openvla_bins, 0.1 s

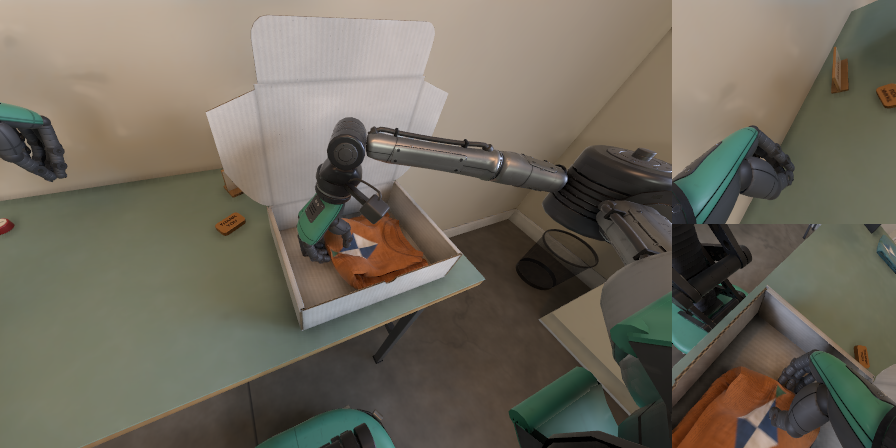R -2 50 479, 34 50 79, -86 50 5, 33, tips 15 23 124, 21 71 125, 4 71 125, -12 71 122, -28 72 109. L -480 -88 405, -14 70 70, -14 69 -71, 0, tips 15 -41 124, 21 -51 125, 4 -49 125, -13 -50 122, -28 -53 109. Base. Head -22 36. Camera 422, 8 -68 -73

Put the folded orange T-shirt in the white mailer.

127 128 127 126 124 132 87 128 128 128 128 128 128 128 128 128 128 128 128 128 128 128 128 128 128 128 128 128 0 128 128 128 128 128 128 128 128 128 128 128 128 128 128 128 128 128 128 128 128
